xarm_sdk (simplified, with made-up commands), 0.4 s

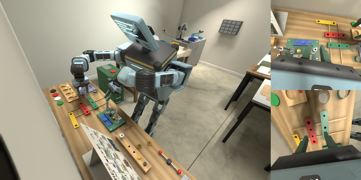R 473 -294 145, -2 -1 -100, -99 10 1, 54. L 402 -81 173, 63 -17 -76, -27 -96 0, 29. Base. Camera 804 539 761, -62 -54 -58, -68 73 5
right.set_servo_cartesian([472.5, -294.2, 144.9, 179.2, -0.9, -95.9])
right.set_gripper_position(417)
left.set_servo_cartesian([401.8, -81.4, 173.2, -179.7, -40.7, -16.0])
left.set_gripper_position(223)
base.move(0.0, 0.0, 0.0)

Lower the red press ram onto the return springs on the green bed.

right.set_servo_cartesian([505.1, -266.6, 76.6, 179.5, -0.9, -95.9])
left.set_servo_cartesian([419.4, -13.8, 216.9, -179.7, -40.6, -4.7])
left.set_gripper_position(222)
base.move(-0.1, 0.0, 0.0)
